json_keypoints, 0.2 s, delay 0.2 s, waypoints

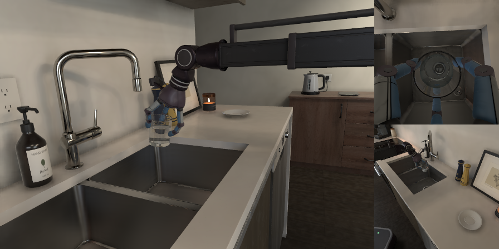R 629 -645 1024, 33 -38 -86, -93 -26 -25, 73, tips 0 -44 146, 40 22 146, -37 22 146. Camera 801 169 1232, -30 -92 -25, -95 32 -5
{"arm": {"points": [588.3, -600.3, 1127.5, 671.8, -633.4, 1035.3, 585.2, -657.4, 1012.3], "thumb": [0.0, -44.2, 145.9], "index": [39.9, 22.4, 146.1], "middle": [-37.1, 22.1, 146.2]}}

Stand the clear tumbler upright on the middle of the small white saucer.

{"arm": {"points": [543.6, -637.1, 1126.9, 620.0, -673.0, 1033.1, 547.5, -693.7, 1014.2], "thumb": [0.0, -23.2, 140.3], "index": [10.8, 2.4, 136.0], "middle": [-10.6, 9.1, 137.7]}}
